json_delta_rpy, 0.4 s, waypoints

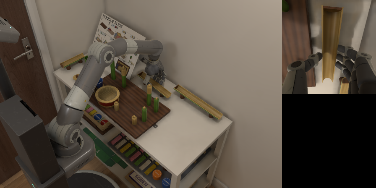R 742 78 60, 4 0 -100, 100 -3 4, 43, tips 0 -33 175, 30 33 178, 0 33 178, -30 33 178. Base. Camera -287 -853 1371, 49 50 -71, 71 -70 0

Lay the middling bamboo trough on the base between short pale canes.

{"arm": {"position": {"x": 0.0, "y": 0.1, "z": 6.8}, "grip": 0.18, "thumb": {"thumb_x": 0.0, "thumb_y": 17.5, "thumb_z": -5.3}, "index": {"index_x": 0.0, "index_y": -12.0, "index_z": -3.0}, "middle": {"middle_x": 0.0, "middle_y": -12.0, "middle_z": -3.0}, "ring": {"ring_x": 0.0, "ring_y": -12.0, "ring_z": -3.0}}, "base": {"forward": 0.1, "left": 0.0, "turn_left": 0.0}}
